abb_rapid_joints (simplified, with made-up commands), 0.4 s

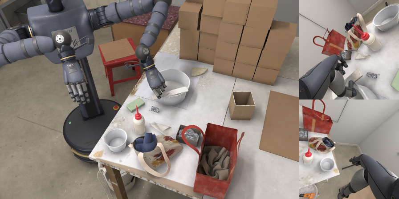R joints 109 19 -88 101 -107 89 -99, 534 4 312, 0 0 -100, 100 0 0, 96, tips 15 -12 123, 21 106 124, 4 106 125, -13 107 122, -28 104 102. L joints -52 116 34 121 50 -53 62, 512 344 132, 2 25 -97, -100 9 0, 28, tips 16 -17 107, 16 -77 107, 6 -44 75, -10 -40 66, -22 -39 60. Torso joints 651. Camera 1335 23 1023, -65 22 -73, 37 93 -5
T_ROB_R: MoveAbsJ [108.9,19.2,-87.8,100.5,-107.5,89.3,-98.9], v10, fine, tool0;
T_ROB_R: g_MoveTo 96.0;
T_ROB_R: Set_thumb [14.9,-12.0,123.1];
T_ROB_R: Set_index [21.1,105.6,124.2];
T_ROB_R: Set_middle [3.9,106.3,125.3];
T_ROB_R: Set_ring [-12.6,106.7,121.6];
T_ROB_R: Set_little [-28.2,104.3,102.2];
T_ROB_L: MoveAbsJ [-51.5,116.4,34.3,121.0,49.6,-53.1,62.2], v10, fine, tool0;
T_ROB_L: g_MoveTo 28.3;
T_ROB_L: Set_thumb [16.3,-17.1,106.5];
T_ROB_L: Set_index [16.1,-77.1,107.2];
T_ROB_L: Set_middle [6.1,-43.7,74.7];
T_ROB_L: Set_ring [-10.0,-40.0,66.3];
T_ROB_L: Set_little [-21.5,-39.4,59.6];
Set_torso [650.8];

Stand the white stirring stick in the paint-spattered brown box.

T_ROB_R: MoveAbsJ [108.8,19.2,-87.9,100.6,-107.6,89.3,-98.9], v10, fine, tool0;
T_ROB_L: MoveAbsJ [-53.4,119.0,30.9,120.2,45.0,-50.4,68.3], v60, fine, tool0;
T_ROB_L: g_MoveTo 28.1;
T_ROB_L: Set_thumb [16.5,-16.9,106.1];
T_ROB_L: Set_index [16.1,-77.2,107.2];
T_ROB_L: Set_middle [6.1,-43.7,74.8];
T_ROB_L: Set_ring [-10.0,-40.1,66.4];
T_ROB_L: Set_little [-21.3,-39.5,59.6];
